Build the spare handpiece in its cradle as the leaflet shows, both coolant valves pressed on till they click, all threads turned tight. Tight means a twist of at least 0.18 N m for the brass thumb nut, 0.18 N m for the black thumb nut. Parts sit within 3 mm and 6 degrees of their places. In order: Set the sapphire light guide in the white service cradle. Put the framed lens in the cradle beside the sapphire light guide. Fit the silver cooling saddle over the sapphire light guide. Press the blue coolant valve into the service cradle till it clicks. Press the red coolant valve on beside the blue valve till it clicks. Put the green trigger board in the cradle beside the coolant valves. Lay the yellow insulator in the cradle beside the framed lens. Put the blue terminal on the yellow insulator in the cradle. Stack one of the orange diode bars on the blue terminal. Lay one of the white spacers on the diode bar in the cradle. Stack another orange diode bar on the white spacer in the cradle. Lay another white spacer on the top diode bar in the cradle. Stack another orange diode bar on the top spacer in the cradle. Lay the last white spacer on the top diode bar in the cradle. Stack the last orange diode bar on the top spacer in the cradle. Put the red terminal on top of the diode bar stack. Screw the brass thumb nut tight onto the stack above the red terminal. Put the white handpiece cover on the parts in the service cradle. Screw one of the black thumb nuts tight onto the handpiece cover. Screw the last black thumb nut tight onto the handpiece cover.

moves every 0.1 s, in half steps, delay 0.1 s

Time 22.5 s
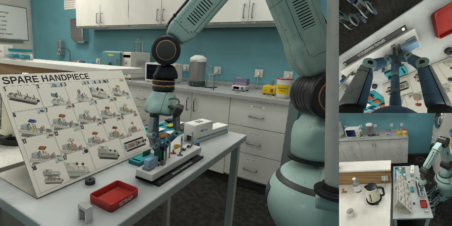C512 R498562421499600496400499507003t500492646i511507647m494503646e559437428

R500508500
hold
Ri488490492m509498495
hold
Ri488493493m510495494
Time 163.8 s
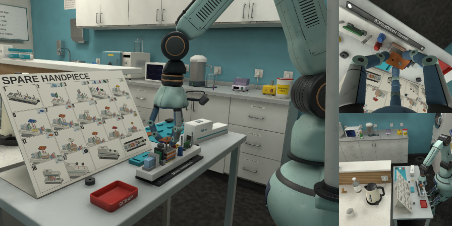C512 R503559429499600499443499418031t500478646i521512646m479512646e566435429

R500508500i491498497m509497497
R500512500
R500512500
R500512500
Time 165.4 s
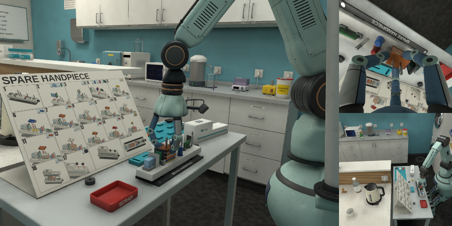C512 R503564429499600499443499418033t500477646i522513646m478513647e562437429

hold
Rt500499500
Rt500498500
hold
Rt500498501
hold
R498498499
R500488500
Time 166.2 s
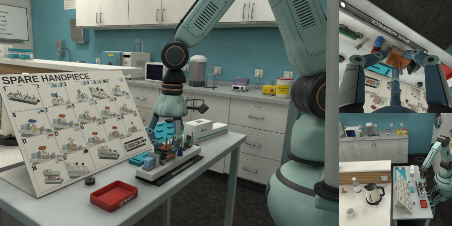C512 R503564429499600499443499418039t500472647i523513646m476514647e562437429

R500476500t500499500i502501500m499501500
R502458509
R503446520
R507456546500502500500m499500500
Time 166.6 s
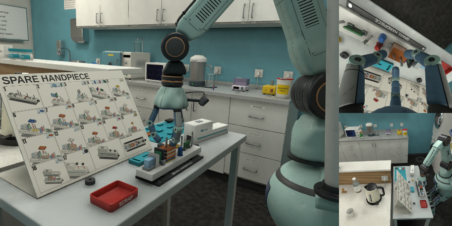C512 R503557430499600499443499418041t500471647i525514646m476515647e566435429

R509478569500504500500
R510496588
R510504601501504498500
R511508603
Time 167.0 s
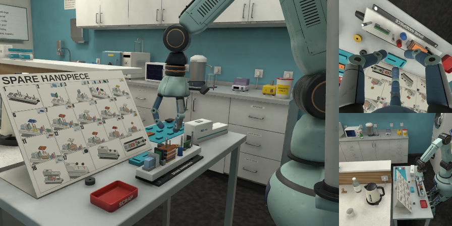C512 R505553443498600499441498419042t500471647i525514647m475514647e571433432

R513510606502504499500
R513510604502504499500
R511510603502504501500
R511510603502504501500
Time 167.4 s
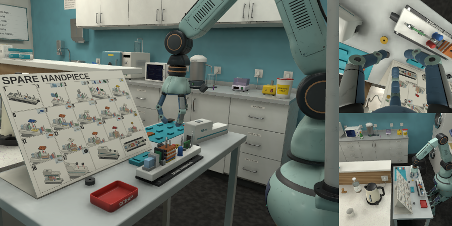C512 R508555468499600499439499421042t500471647i525514647m475514647e568435439

R511510605502504499500
R513510604502504499500
R513510604502504499500
R511510603502504501500
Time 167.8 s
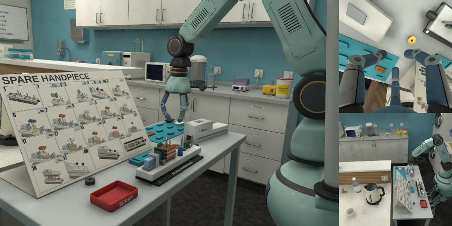C512 R511557491499600499436499423042t500471647i525514647m475514647e564439448

R510510603502504501500
R511508603502504499500
R511508603502504499500
R512510601500504500500
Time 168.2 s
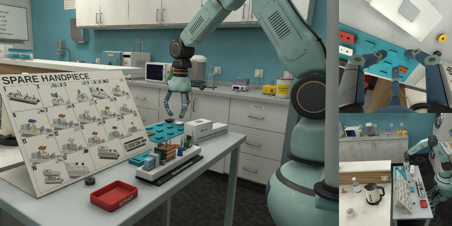C512 R513559514500600499434499425042t500471647i525514647m475514647e561445459

R512510601500504500500
R513510604502504501500
R512510601502506501500
R511512597
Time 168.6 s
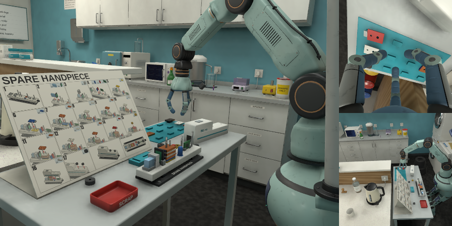C512 R516561533500600499432499426042t500471647i525514647m475514647e559455472

R510520588502504499500
R508538567
R505552541
R501548517
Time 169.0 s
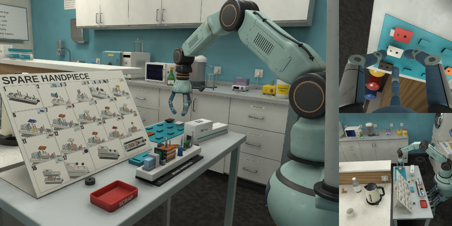C512 R518567553500600499430500429042t500471647i525514647m475514647e557467484

R501532504
R500516500
hold
hold
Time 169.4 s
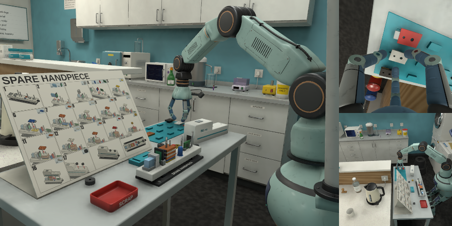C512 R518573555500600500430500429042t500471647i525514647m475514647e556471487

hold
R497506497
R495514496
R495520496
R496522499
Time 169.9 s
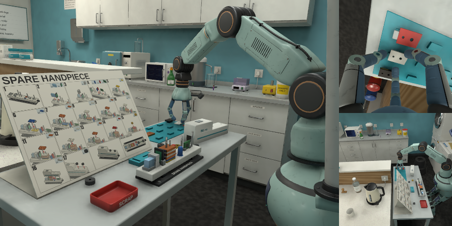C512 R518575554500600500430500429042t500471647i525514647m475514647e556472487

R498516499
R500508500
hold
hold
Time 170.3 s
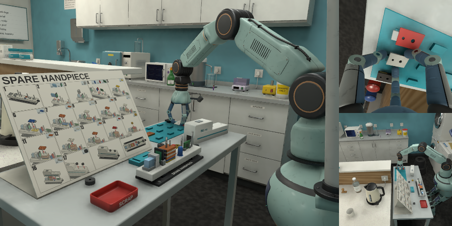C512 R517578554500600500430500429042t500471647i525514647m475514647e555473488

Rt500505500i496498500m504498500
hold
Rt500506500i496498500m504498500
Rt500500499i496498500m505497500
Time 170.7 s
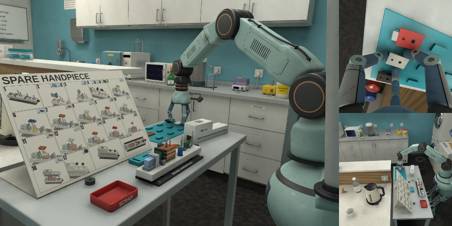C512 R518578554500600500430500429037t500473647i523513647m477513647e555473488

Rt500503499i498499499m502499499
Rt500507497i494497497m506497497
hold
Ri495498498
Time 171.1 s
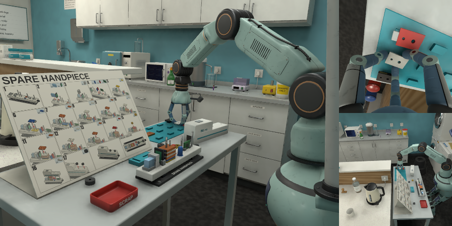C512 R518578554500600500430500429034t500474647i522512646m479511646e555473488

Rm505499499
R499500498t500505499
Rm505500499
hold
